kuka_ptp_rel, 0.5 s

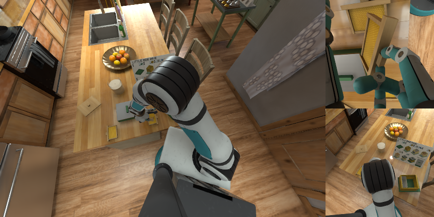R joints -70 36 119 -13 23 -68, 232 424 169, 9 1 -100, -86 50 -8, 82, tips 0 -107 138, 17 -6 149, -13 -17 93, -10 15 149, -97 -31 140. Torso joints 964. Base. Camera -1 208 967, 40 12 -91, 29 -96 0

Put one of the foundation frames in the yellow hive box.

PTP_REL {A1 15.36, A2 5.66, A3 -9.99, A4 31.95, A5 21.01, A6 -41.44}
GRIP(66.8)
